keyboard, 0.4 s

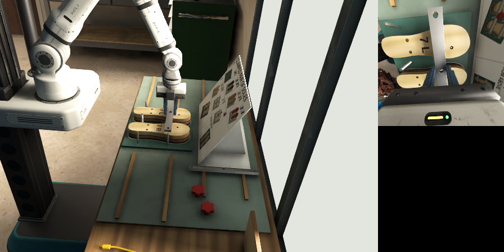R -33 707 1106, -1 100 0, 100 1 -3, 26. Base. Camera 811, 3 57 82, 100 -6 0

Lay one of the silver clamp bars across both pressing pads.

> d1 f3 x9
